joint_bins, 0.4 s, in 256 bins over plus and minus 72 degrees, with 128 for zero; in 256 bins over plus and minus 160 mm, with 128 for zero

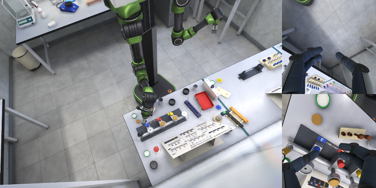R joints 27 -3 114 -25 -80 -142, 420 -446 87, 0 0 -100, -38 93 0, 45, tips 0 -32 129, 12 31 130, -12 31 131. L joints 51 -4 135 -40 -99 -125, 252 552 207, 9 18 -98, -51 86 11, 34, tips 0 26 145, 12 -25 146, -12 -25 146. Torso joints 658. Base. Camera 771 -664 1218, -42 25 -87, 66 75 -10

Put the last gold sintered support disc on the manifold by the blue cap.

142 125 121 128 138 128 92 128 128 128 128 128 128 128 128 128 128 128 128 128 128 128 69 128 128 128 128 128 128 128 128 128 128 128 128 128
